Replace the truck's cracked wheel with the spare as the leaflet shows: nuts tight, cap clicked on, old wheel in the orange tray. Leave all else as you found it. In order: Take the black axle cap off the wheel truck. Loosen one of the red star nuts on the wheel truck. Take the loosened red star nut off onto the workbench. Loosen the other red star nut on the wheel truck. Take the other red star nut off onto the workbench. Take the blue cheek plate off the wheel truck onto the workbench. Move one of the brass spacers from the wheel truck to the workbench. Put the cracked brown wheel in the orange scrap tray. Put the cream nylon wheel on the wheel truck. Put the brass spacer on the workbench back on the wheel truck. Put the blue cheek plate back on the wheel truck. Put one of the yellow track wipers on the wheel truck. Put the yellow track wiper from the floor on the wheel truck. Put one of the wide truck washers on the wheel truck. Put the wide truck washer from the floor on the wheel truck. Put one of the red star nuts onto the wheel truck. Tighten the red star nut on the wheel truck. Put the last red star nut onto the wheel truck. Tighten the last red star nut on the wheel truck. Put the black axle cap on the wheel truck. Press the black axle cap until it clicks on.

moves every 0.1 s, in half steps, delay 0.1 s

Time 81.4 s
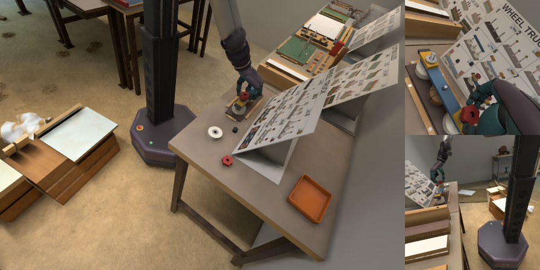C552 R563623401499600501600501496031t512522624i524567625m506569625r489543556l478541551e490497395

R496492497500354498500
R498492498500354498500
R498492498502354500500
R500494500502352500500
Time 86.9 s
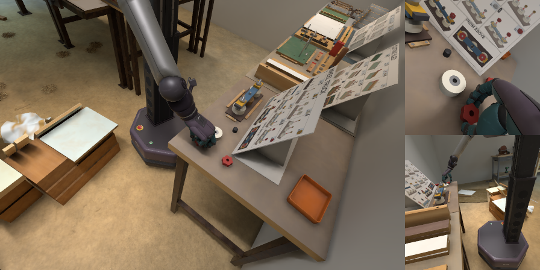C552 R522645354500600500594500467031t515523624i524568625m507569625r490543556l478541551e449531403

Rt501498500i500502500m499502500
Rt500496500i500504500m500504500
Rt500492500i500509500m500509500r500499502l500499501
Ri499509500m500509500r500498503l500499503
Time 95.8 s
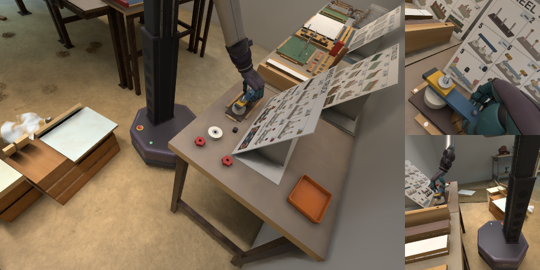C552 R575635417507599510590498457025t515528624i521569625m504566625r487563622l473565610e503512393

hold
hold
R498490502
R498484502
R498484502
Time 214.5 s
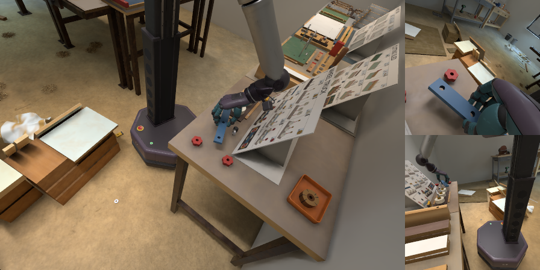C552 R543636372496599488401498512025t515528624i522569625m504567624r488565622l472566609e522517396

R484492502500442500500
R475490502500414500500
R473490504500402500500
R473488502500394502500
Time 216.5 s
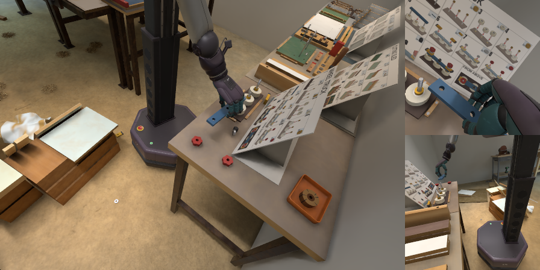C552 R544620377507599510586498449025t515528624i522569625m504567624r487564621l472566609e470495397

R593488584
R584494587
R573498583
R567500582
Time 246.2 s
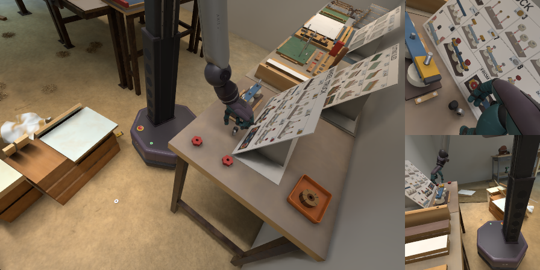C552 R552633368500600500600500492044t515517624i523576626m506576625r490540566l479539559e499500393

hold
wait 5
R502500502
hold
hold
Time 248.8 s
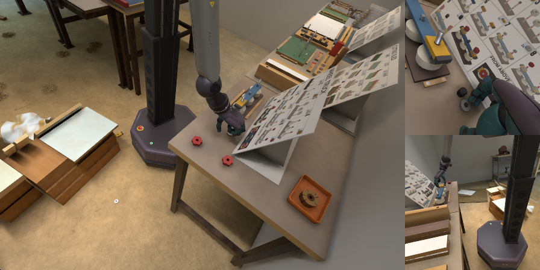C552 R547642368500600500600500494044t515517624i523576626m506576625r490540566l479539559e498509392

hold
R498476502t500499500i500502500m500501500e496482501
R495454503e493460505
R483436504500496500500m500501500e489442508
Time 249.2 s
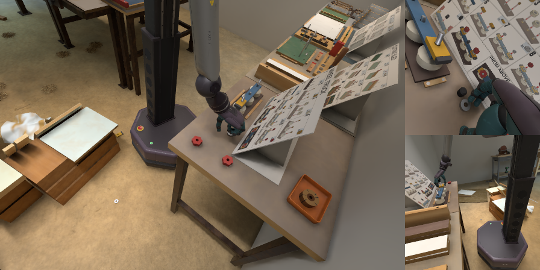C552 R547641368500600500600500494045t515517624i523577626m506577625r490540566l479539559e498509392

R466436509500492500500e488440510
R437444515500484500500e478444511
R408452521500478500500e466450511
R381454525500472500500e454450513
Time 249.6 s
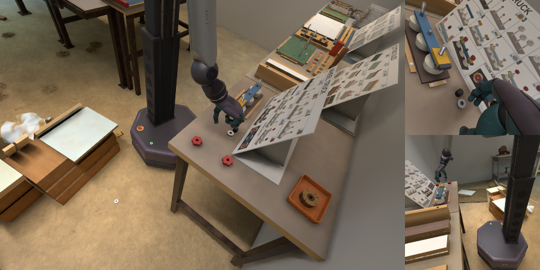C552 R540631369500600499600500500046t515516624i523578626m506577625r490540566l479539559e495498393

R364452529500470500500e447450517
R356450534502468500500e447452519
R353450535502466500500e448454521
R353454537502464500500e451462519
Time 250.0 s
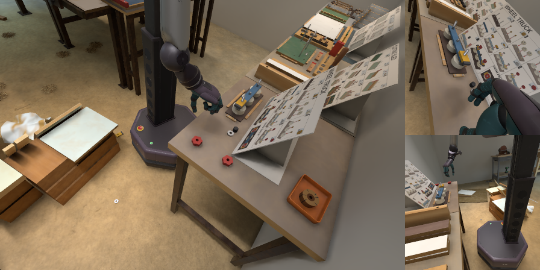C552 R518623374500600499598500518047t515516624i523578626m506577625r490540566l479539559e486490396

R353460539502462500500e453468519
R352468545502460500500e453478517
R351474549502458502500e468486512
R351478553500456502500e487496504
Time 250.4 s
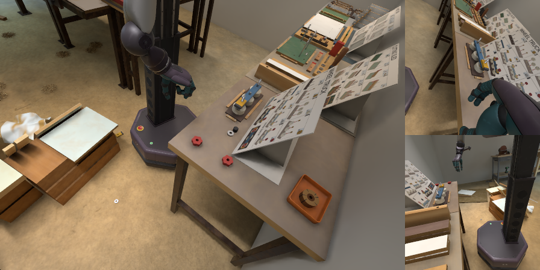C552 R493616381501600499592500539047t515516624i523578626m506577625r490540566l479539559e477484400

R353482553500456502500e504502499
R361484553502458500500e513512492
R374486548502462500500e516516490
R399488540502470500500e516518488
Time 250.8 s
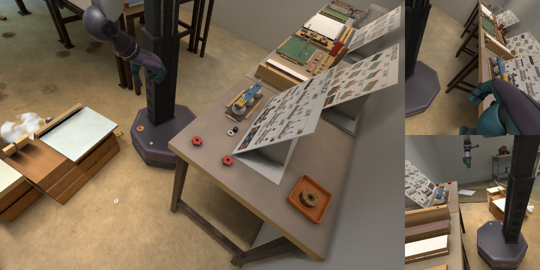C552 R468613390500600500580500561047t515516624i523578626m506577625r490540566l479539559e476483400

R427492528500478502500e509514493
R457494516500486502500
hold
hold
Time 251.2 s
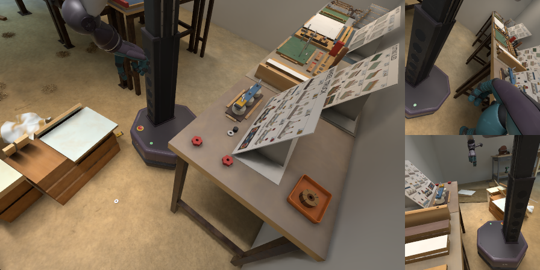C552 R457612394500600500571500570047t515516624i523578626m506577625r490540566l479539559e477485399

hold
hold
B500500498
B500500493
B500500486
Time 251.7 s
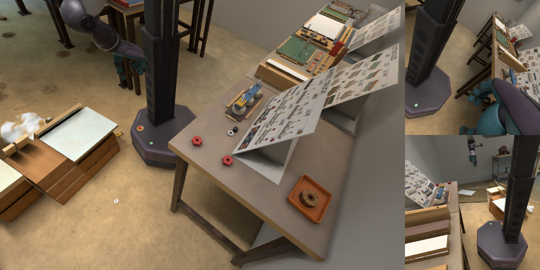C552 R456611395500600500571500570047t515516624i523578626m506577625r490540566l479539559e477486399

B500500478
B500500470
B500500463
B500500456
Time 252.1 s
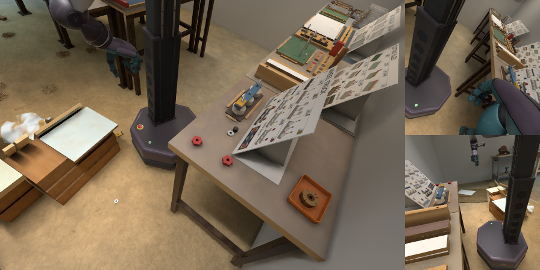C552 R449611397500600500576500565047t515516624i523578626m506577625r490540566l479539559e472486399

B500500449
B500500443
B500500438
B500500432
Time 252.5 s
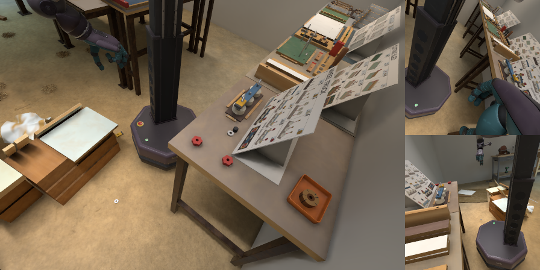C552 R435612403500600500585500552047t515516624i523578626m506577625r490540566l479539559e458486402

B500500428
B500500424
B500500421
B500500418
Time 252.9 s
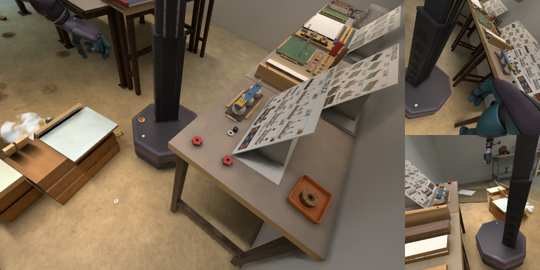C552 R417612416500600500595500533047t515516624i523578626m506577625r490540566l479539559e441486409

B500500416
B500500415
B500500414
B500500414
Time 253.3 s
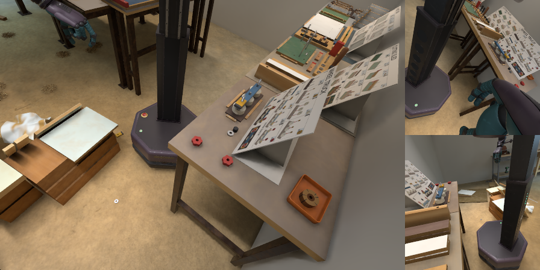C552 R401612434500600500600500508047t515516624i523578626m506577625r490540566l479539559e422486422

B500500416
B500500418
B500500420
B500500422
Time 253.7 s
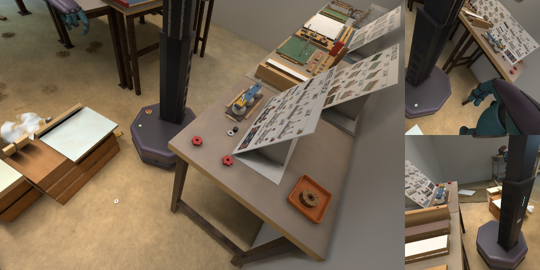C552 R390612456500600500599500483047t515516624i523578626m506577625r490540566l479539559e407486439

B500500426
B500500431
B500500436
B500500441
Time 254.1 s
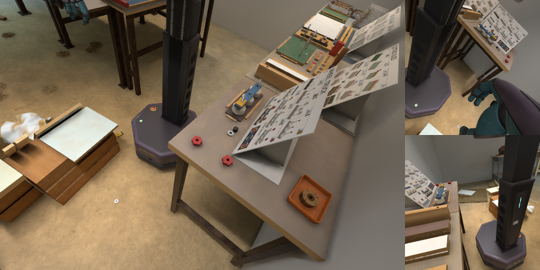C552 R385612477500600500593500463047t515516624i523578626m506577625r490540566l479539559e398486457

B500500447
B500500454
B500500460
B500500467
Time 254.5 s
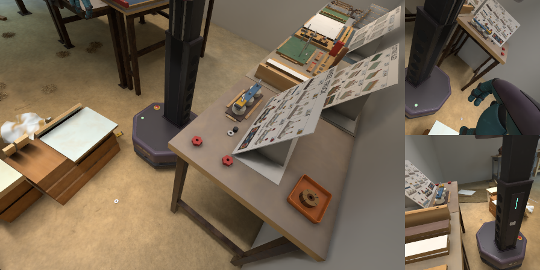C552 R384612492500600500586500449047t515516624i523578626m506577625r490540566l479539559e393486471

B500500475
B500500483
B500500490
hold
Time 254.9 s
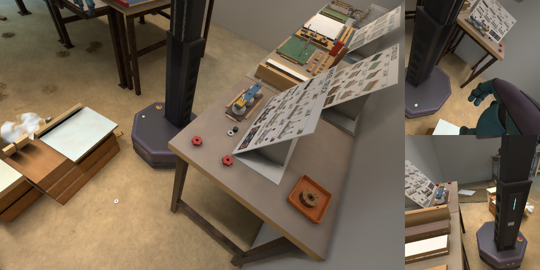C552 R384612499500600500582500443047t515516624i523578626m506577625r490540566l479539559e392486478

hold
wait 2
R502504500
R502512500e500512500
R502520500e500522500
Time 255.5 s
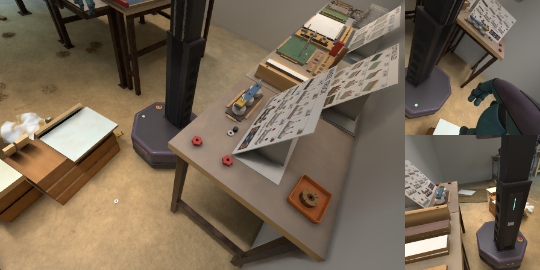C552 R384612499500600500582500443047t515516624i523578626m506577625r490540566l479539559e392486479

R504528501e502530500
R504534501e502536500
R504542501e500544500
R502550500e498552500
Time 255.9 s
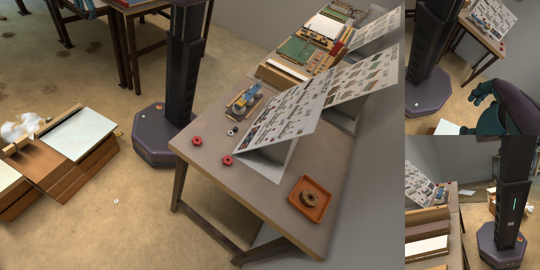C552 R384617499500600500582500443047t515516624i523578626m506577625r490540566l479539559e392490479

R502558500e496558501
R502560500e496560501
R502558500e498556502
R502552500e500552500
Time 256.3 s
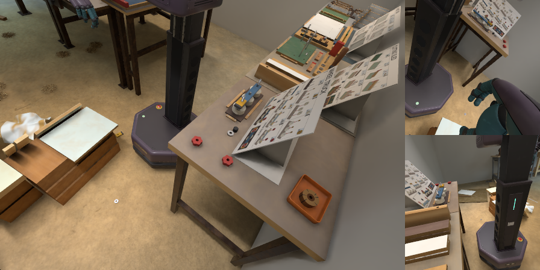C552 R384627499500600500582500443047t515516624i523578626m506577625r490540566l479539559e392500479

R502548500e500550500
R502548500e500550500
R502546500e500548500
R502546500e500548500
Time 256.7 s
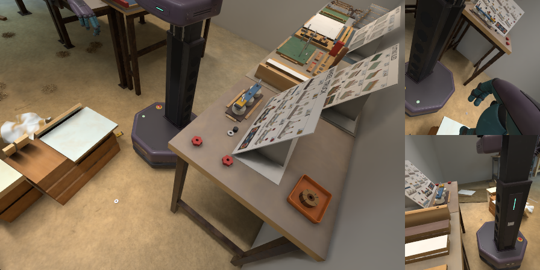C552 R384636499500600500582500443047t515516624i523578626m506577625r490540566l479539559e392509479

R502548500e500548500
R504548501e500548500
R504548501e500550500
R502546500e502548500
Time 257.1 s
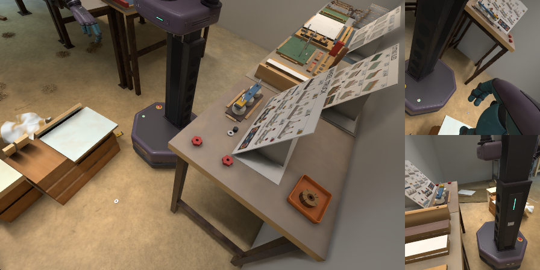C552 R384644499500600500582500443047t515516624i523578626m506577625r490540566l479539559e391517479

R502550500e500552500
R502550500e500552500
R502550500e500552500
R502550500e500552500
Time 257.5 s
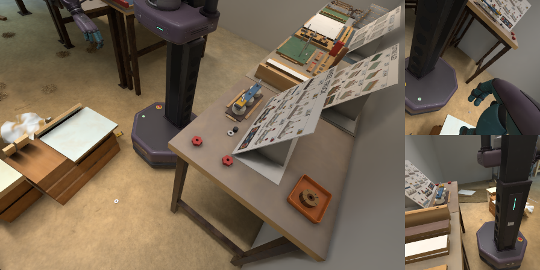C552 R384653499500600500582500443047t515516624i523578626m506577625r490540566l479539559e392526479

R502550500e500550500
R502550500e500550500
R502548500e500550500
R502548500e500550500
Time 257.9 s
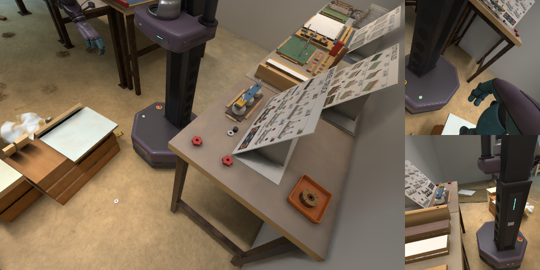C552 R384662499500600500582500443047t515516624i523578626m506577625r490540566l479539559e392534479

R502548500e500550500
R502548500e500550500
R502548500e500550500
R502548500e500550500
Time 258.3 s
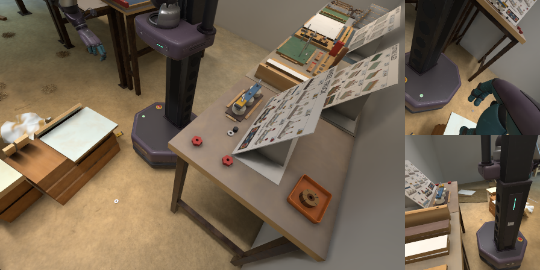C552 R384670499500600500582500443047t515516624i523578626m506577625r490540566l479539559e392543479

R502548500e500550500
R502548500e500548500
R502546500e500548500
R502548500e500550500
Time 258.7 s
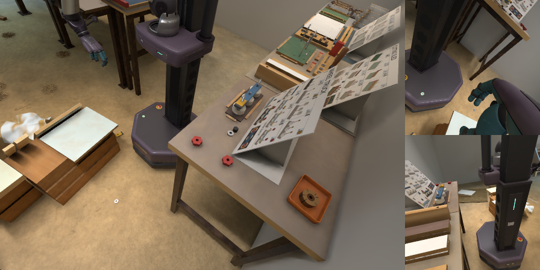C552 R384679499500600500582500443047t515516624i523578626m506577625r490540566l479539559e392551479

R502550500e500552500
R502552500e500552500
R502548500e500550500
R502546500e500548500
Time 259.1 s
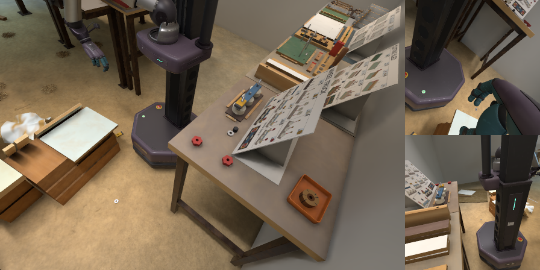C552 R384687499500600500582500443047t515516624i523578626m506577625r490540566l479539559e392560479

R502546500e500546500
R502544500e500546500
R502546500e500548500
R502548500e500550500
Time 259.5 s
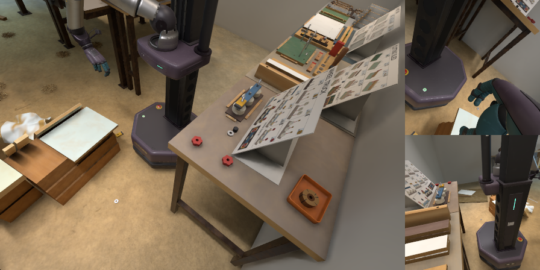C552 R384695499500600500582500443047t515516624i523578626m506577625r490540566l479539559e392568479

R502548500e500550500
R502548500e500550500
R502548500e500548500
R502544500e502546500
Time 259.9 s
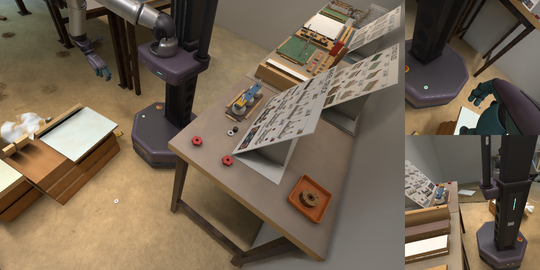C552 R384704499500600500582500443047t515516624i523578626m506577625r490540566l479539559e392577479

R502538500e504542499
R502530500e504534499
R502520500e502524498
R502512500
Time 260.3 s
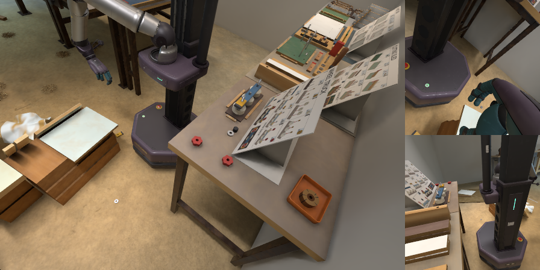C552 R384710499500600500582500443047t515516624i523578626m506577625r490540566l479539559e392584479

hold
hold
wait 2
R502502500
R502506500e500506500
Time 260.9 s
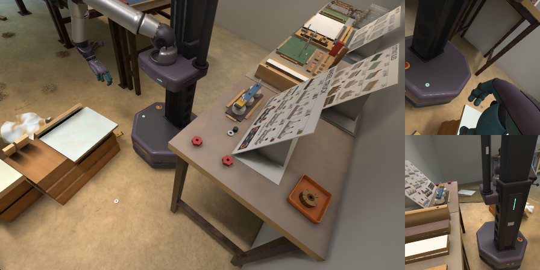C552 R384711499500600500582500443047t515516624i523578626m506577625r490540566l479539559e392585479

R502512500e502514500
R502520500e502522500
R502528500e502528500
R502536500e500536500
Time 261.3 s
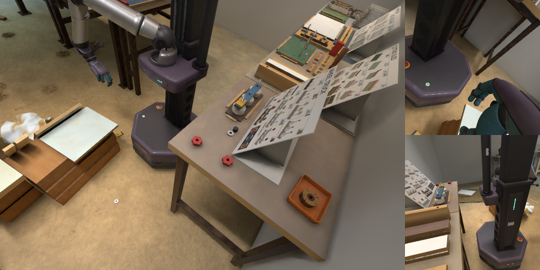C552 R384713499500600500582500443047t515516624i523578626m506577625r490540566l479539559e392587479

R502544500e500544500
R502552500e500552500
R502558500e498558500
R502564500e496564501
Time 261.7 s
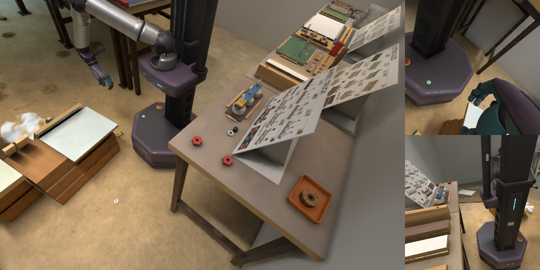C552 R384721499500600500582500443047t515516624i523578626m506577625r490540566l479539559e392595479

R500562500e496562501
R500556500e498556502
R500550500e500552500
R502550500e500552500
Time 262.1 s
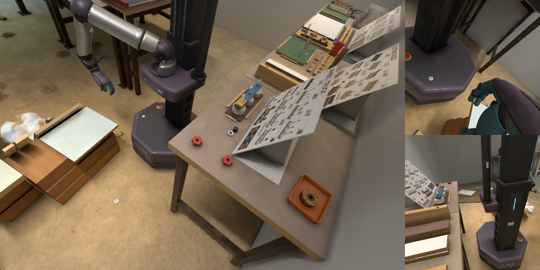C552 R384731499500600500582500443047t515516624i523578626m506577625r490540566l479539559e392605479

R502552500e500552500
R502550500e500550500
R500548500e500548500
R500546500e500548500
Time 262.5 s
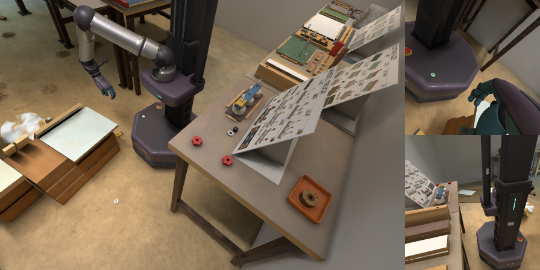C552 R384740499500600500582500443047t515516624i523578626m506577625r490540566l479539559e392614479

R500546500e500548500
R502546500e500548500
R502546500e500548500
R502548500e500548500
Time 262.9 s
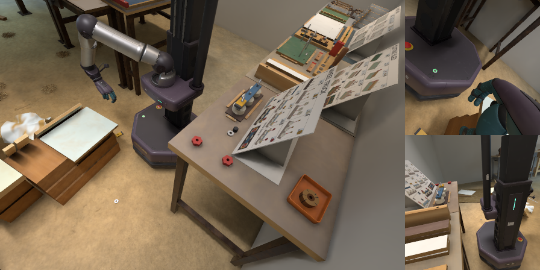C552 R384748499500600500582500443047t515516624i523578626m506577625r490540566l479539559e392622479

R502548500e500550500
R502550500e500550500
R500548500e500550500
R500546500e502548500
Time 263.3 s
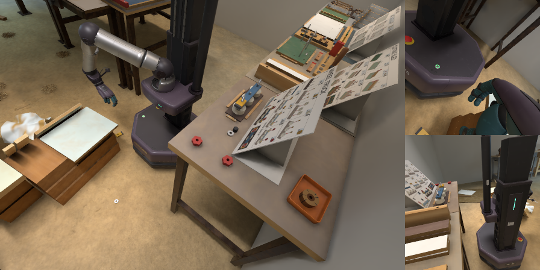C552 R384757499500600500582500443047t515516624i523578626m506577625r490540566l479539559e392631479

R500548500e500550500
R502546500e500548500
R502548500e500548500
R502548500e500548500
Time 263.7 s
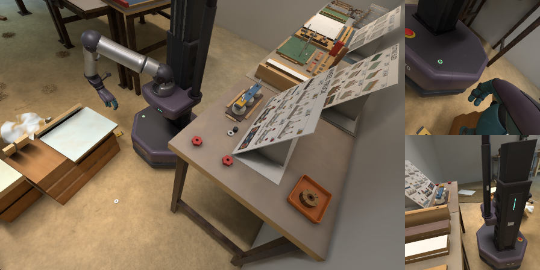C552 R384765499500600500582500443047t515516624i523578626m506577625r490540566l479539559e392639479

R502548500e500550500
R500548500e500550500
R500548500e500550500
R500550500e500552500
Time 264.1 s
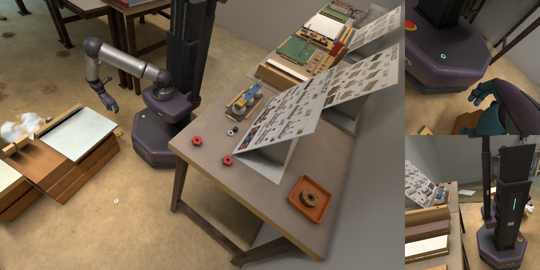C552 R384773499500600500582500443047t515516624i523578626m506577625r490540566l479539559e392647479

R502552500e500554500
R502554500e500554500
R500550500e500552500
R500548500e500550500
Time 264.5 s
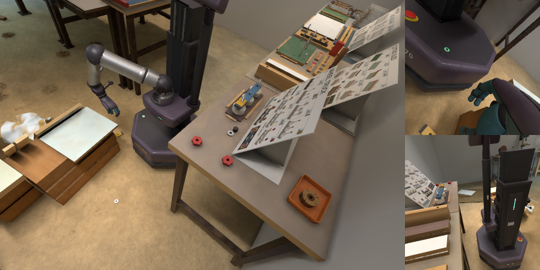C552 R384782499500600500582500443047t515516624i523578626m506577625r490540566l479539559e392656479

R500548500e500550500
R500548500e500550500
R502550500e500550500
R502550500e500550500
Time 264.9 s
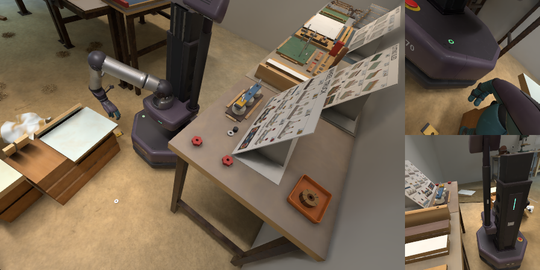C552 R384791499500600500582500443047t515516624i523578626m506577625r490540566l479539559e392665479

R502548500e500550500
R500548500e500550500
R500546500e500548500
R500546500e500548500
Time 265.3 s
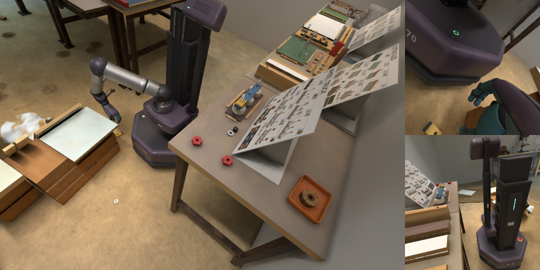C552 R384800499500600500582500443047t515516624i523578626m506577625r490540566l479539559e392673479

R500546500e502546500
R500542500e504544499
R500534500e504538499
R502526500e502528498
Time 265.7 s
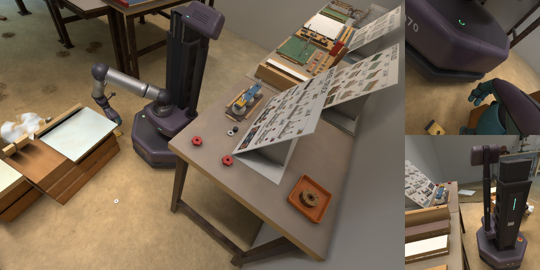C552 R384808499500600500582500443047t515516624i523578626m506577625r490540566l479539559e392682479

R502518500e502520500
hold
hold
hold
